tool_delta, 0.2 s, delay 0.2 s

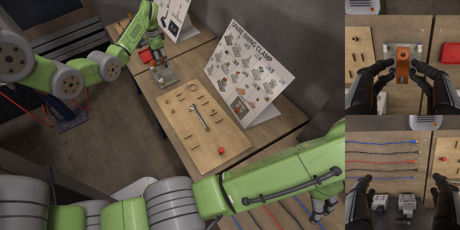R 233 548 119, 0 100 0, -46 0 89, 126, tips 18 -74 147, 18 74 147, -18 74 147, -18 -74 147. L -164 691 804, -1 100 -1, -44 0 90, 36, tips 18 26 147, 18 -26 147, -18 -26 146, -18 26 146. Base. Camera 817, -11 83 54, 99 14 0

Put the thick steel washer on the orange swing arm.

R500500500500500500500 L494487451504500480481t500490499i500510499m500509499r500492499 B500500500
